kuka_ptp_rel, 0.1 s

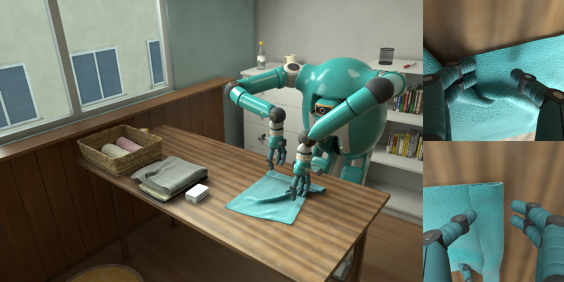R joints 91 53 -78 115 80 -81 -98, 419 -108 819, 1 -1 -100, -100 0 -1, 46, tips 0 -32 146, 12 31 147, -12 31 147. L joints 119 37 -120 92 -92 45 82, 542 71 786, 23 0 -97, 97 0 23, 46, tips 0 32 146, 12 -31 146, -12 -31 147. Torso joints 435. Base. Camera 1623 623 1557, -67 -62 -40, -66 75 -6

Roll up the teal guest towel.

R: GRIP(46.5)
L: PTP_REL {A1 0.06, A2 0.66, A3 -0.22, A4 0.69, A5 -0.40, A6 -0.18, A7 0.15}
L: GRIP(47.1)
